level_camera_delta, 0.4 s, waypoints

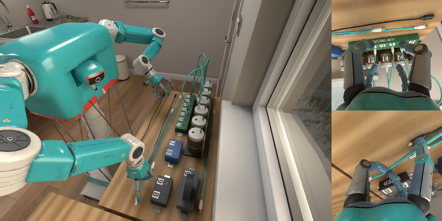R -119 640 318, 4 100 0, 100 -4 -3, 2, tips 0 -7 111, 76 0 122, 0 8 111, -76 0 122. L -16 549 795, 61 77 -18, -23 38 90, 72, tips 0 42 123, 42 0 123, 0 -43 123, -43 0 123. Base. Camera 672, -2 66 75, 100 4 0

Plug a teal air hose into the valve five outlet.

R495475510500500500499t500506496i500500500m500488491r501500501 L499500500t500500500i500500500m500500500r500500500 B500500500
